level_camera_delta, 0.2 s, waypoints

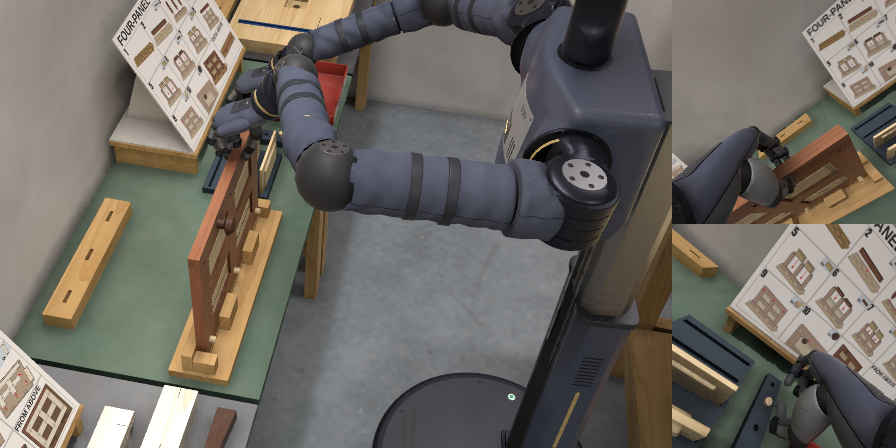R -129 1242 1577, -6 100 2, -98 -6 17, 12, tips 18 28 107, 18 66 108, 7 44 73, -10 41 62, -22 40 57. L -121 1022 1191, 0 100 0, 98 0 -18, 14, tips 15 -33 124, 23 -63 125, 6 -63 125, -10 -43 56, -22 -42 51. Camera 2125, 4 71 71, 100 -5 0

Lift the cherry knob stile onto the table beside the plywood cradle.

R500493499500500500500t500500500i500500500m500500501r500500502l500500500 L500500500500500500486t501485495i499509497m500506497r500500500l501501500
